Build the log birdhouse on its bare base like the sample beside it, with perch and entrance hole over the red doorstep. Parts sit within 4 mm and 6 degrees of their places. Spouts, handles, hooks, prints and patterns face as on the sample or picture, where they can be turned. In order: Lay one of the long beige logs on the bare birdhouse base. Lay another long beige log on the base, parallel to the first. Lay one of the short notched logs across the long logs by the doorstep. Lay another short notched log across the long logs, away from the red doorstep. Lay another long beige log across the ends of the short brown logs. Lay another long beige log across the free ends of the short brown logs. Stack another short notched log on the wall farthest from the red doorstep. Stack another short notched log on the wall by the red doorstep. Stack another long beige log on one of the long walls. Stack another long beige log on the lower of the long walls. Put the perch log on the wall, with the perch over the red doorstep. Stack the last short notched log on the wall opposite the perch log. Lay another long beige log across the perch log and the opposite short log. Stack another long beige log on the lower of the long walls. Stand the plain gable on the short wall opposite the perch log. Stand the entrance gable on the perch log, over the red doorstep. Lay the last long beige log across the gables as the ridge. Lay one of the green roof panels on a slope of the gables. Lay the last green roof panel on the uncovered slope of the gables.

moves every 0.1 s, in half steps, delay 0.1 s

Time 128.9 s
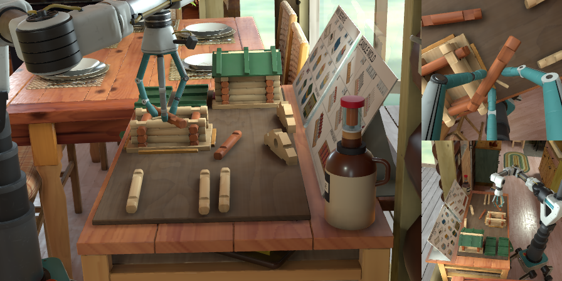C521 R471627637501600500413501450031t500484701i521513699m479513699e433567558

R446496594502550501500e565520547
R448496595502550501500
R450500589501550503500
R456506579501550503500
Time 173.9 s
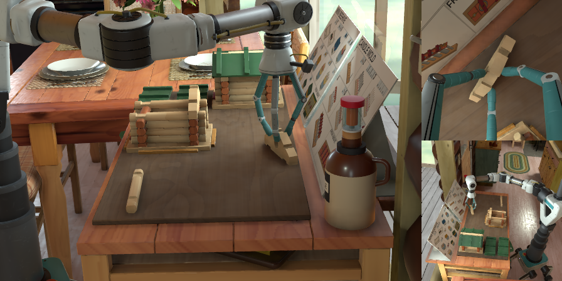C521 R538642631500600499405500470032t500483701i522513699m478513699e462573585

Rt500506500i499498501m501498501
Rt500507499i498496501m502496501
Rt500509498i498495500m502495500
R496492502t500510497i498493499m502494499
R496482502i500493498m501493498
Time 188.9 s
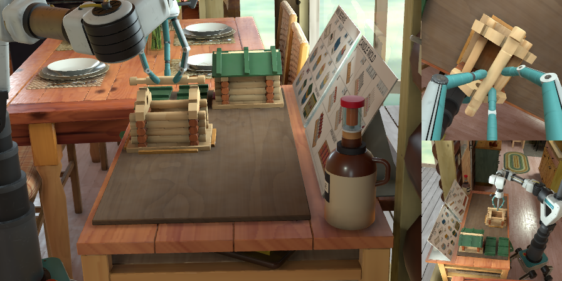C521 R474613660500600500496500400031t500484701i521513700m479513700e456567578

R496520502
R496520502
R496518502
R497514501
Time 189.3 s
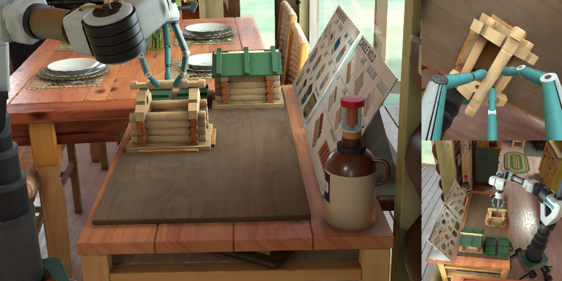C521 R474617660500600500496500400031t500484701i521513700m479513700e456568577

hold
hold
hold
R496498502
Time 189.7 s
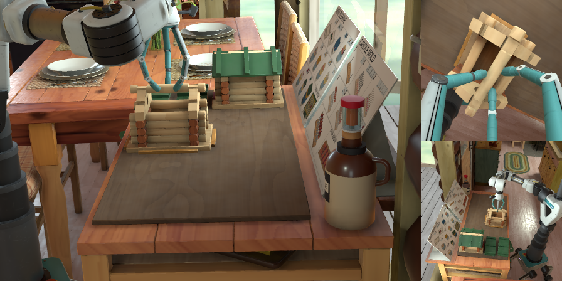C521 R474618660500600500496500400031t500484701i521513700m479513700e456568577

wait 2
Rt500504499i500499500m500499500
R499500502t500499500i500500501m501500500
R499498502i501500500m499500500
R497494501t500498500i502500500m498500500
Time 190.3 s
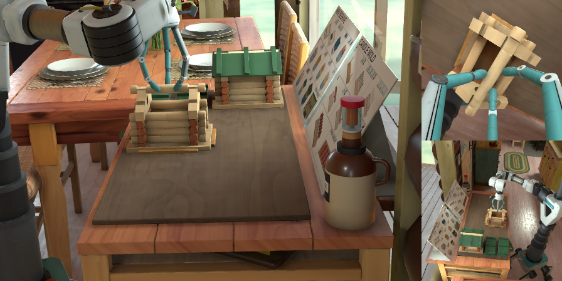C521 R474619660500600500496500400033t500483702i522514700m479514700e456568577

R497484501t500498500i503501500m497501500
R496472502t500498500i503501500m497501500
R496458510t500490499i507503500m493503500e506482506
R497452520t500485498i510505499m489505499
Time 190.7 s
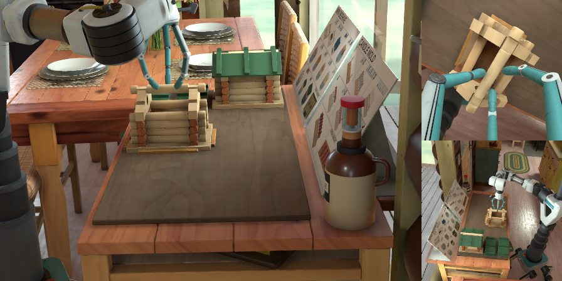C521 R474615661500600500496500400041t500479702i525515700m475516700e457567578

R501460543t500488498i507504499m492504499
R505474571i502501500m497501500
R507488603500498500500i498499500m502499501e557482583
R509494626i497498500m503498500e561472602
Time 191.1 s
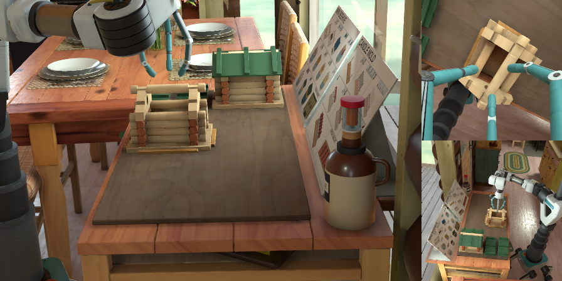C521 R475610670500600500496500400058t500467700i531518700m468519700e464565588

R509496640t500501500i497498500m504498500e559456614
R510496647m503498500e554464621
R510498647e547470626
R510502647e540486629
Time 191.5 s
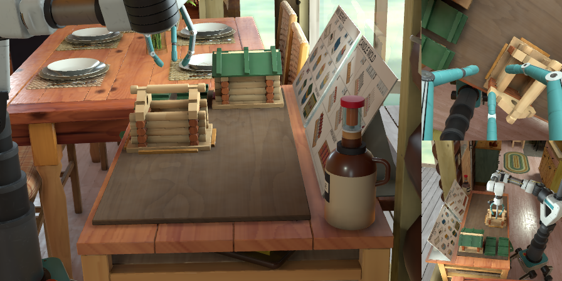C521 R477610694500600499496499400052t500468700i529516700m472516700e474558609

R511512646
R510528643
R509546637
R509560630
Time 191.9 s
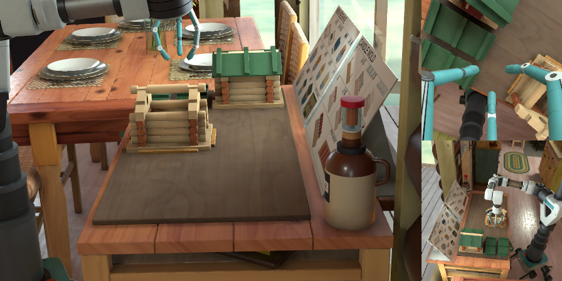C521 R479614718500600499496499400052t500468700i528516700m472516700e479558631

R509574621
R508582609
R505586586502498497500
R502582560
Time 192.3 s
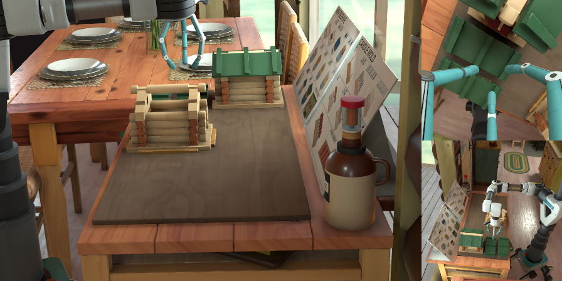C521 R481627736500600499497499400052t500468700i528516700m472516700e479564648

R501566533
R499548513503500499500
R498526503
hold
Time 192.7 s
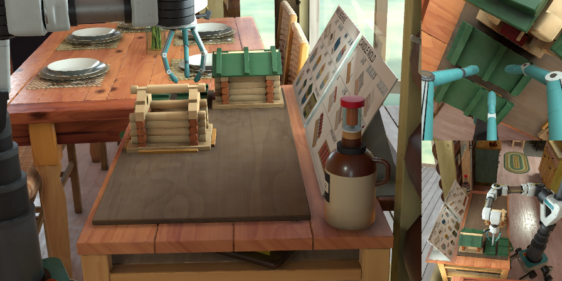C521 R481637740500600500497500400052t500468700i528516700m472516700e479569651

R497502501
hold
hold
R502514501t500503500i497498500m503498500
R506530499t500505500i495497500m505497500
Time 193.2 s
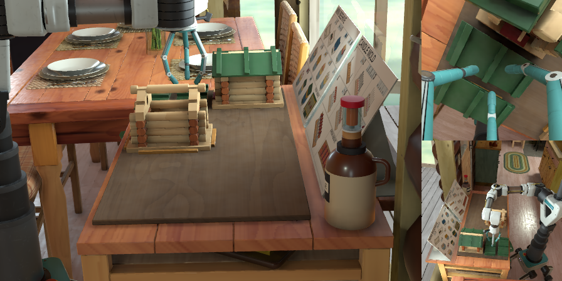C521 R481637740500600500497500400052t500468700i528516700m472516700e479569651

R513544498t500505500
R517544499t500505500i495497500m505497500
R514538500t500502499i497498499m503498499
R509530501498500499500t500507498i491495497m509495497
